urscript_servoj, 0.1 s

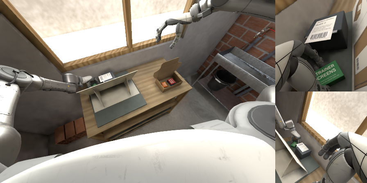R joints 70 88 -57 120 116 -47 2, 574 -251 1253, -10 28 -96, 69 71 14, 65, tips 12 11 134, 25 91 136, 7 92 136, -11 92 132. L joints 70 44 -131 64 52 21 56, 704 288 812, -7 -14 -99, -77 64 -4, 40, tips 14 -21 134, 25 -77 136, 6 -77 135, -11 -77 132. Torso joints 852. Base. Head -11 58. Camera 124 -14 1536, 52 -10 -85, -19 -98 0
servoj([1.2236, 1.5382, -0.9944, 2.0945, 2.0302, -0.8176, 0.0376]) # right
rq_move(96) # right
set_thumb([0.012, 0.011, 0.134]) # right
set_index([0.025, 0.091, 0.136]) # right
set_middle([0.007, 0.092, 0.136]) # right
set_ring([-0.011, 0.092, 0.132]) # right
servoj([1.2170, 0.7757, -2.2917, 1.1251, 0.9133, 0.3730, 0.9808]) # left
rq_move(157) # left
set_thumb([0.014, -0.021, 0.134]) # left
set_index([0.025, -0.077, 0.136]) # left
set_middle([0.006, -0.077, 0.135]) # left
set_ring([-0.011, -0.077, 0.132]) # left
set_torso([0.852])
set_base([0.000, 0.000, 0.0000])
set_head([-0.1908, 1.0122])

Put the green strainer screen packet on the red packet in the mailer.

servoj([1.2235, 1.5396, -0.9942, 2.0966, 2.0299, -0.8167, 0.0384]) # right
set_index([0.025, 0.092, 0.136]) # right
servoj([1.2608, 0.8475, -2.2705, 1.2357, 0.8946, 0.3282, 0.9661]) # left
rq_move(192) # left
set_thumb([0.014, -0.035, 0.131]) # left
set_index([0.024, -0.069, 0.134]) # left
set_middle([0.006, -0.074, 0.134]) # left
set_ring([-0.011, -0.074, 0.131]) # left
set_base([0.000, 0.000, -0.0004])
